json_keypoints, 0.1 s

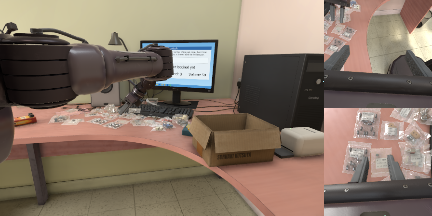R 661 -280 62, 22 60 -77, 94 -34 0, 36. L 514 38 277, -20 -79 -58, -98 21 6, 110. Camera -236 -384 321, 96 -10 -26, -10 -99 1
{"right": {"points": [634.9, -351.9, 154.6, 634.9, -270.2, 62.4, 687.7, -289.3, 62.5]}, "left": {"points": [537.9, 132.7, 346.4, 450.4, 51.5, 280.3, 577.4, 24.8, 272.8]}}

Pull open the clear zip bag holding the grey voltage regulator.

{"right": {"points": [635.4, -351.7, 148.7, 639.2, -271.3, 56.5, 684.4, -287.7, 56.6]}, "left": {"points": [537.8, 132.7, 346.4, 450.3, 51.4, 280.3, 577.4, 24.8, 272.8]}}
